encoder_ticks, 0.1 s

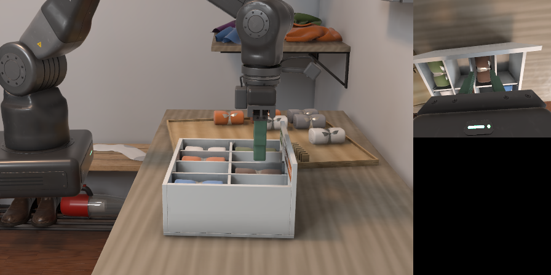R joints 29 46 73 0 61 -20, 525 -330 121, 0 0 -100, -14 -99 0, 36. Torso joints 425. Base. Camera 363 -1267 419, 7 96 -28, 100 -7 0
2374,2567,2880,2046,2744,1817,36,425,0,0,2048

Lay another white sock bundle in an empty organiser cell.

2336,2539,2867,2047,2783,1913,76,425,0,0,2048
